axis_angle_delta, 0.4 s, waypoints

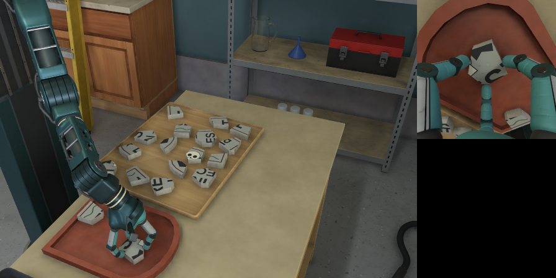R 552 -279 40, 1 0 -100, -96 -29 -1, 59, tips 0 -39 152, 32 19 153, -32 19 152. Base. Camera 1062 -829 899, -36 72 -59, 90 44 -2

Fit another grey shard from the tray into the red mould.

position: -1.3 5.7 4.9; rotation: -0.01 0.00 1.00 17.0; gripper: 6.9; thumb: 0.0 -0.4 0.0; index: 0.5 0.3 0.0; middle: -0.4 0.3 0.0
base: 0.0 0.0 0.0
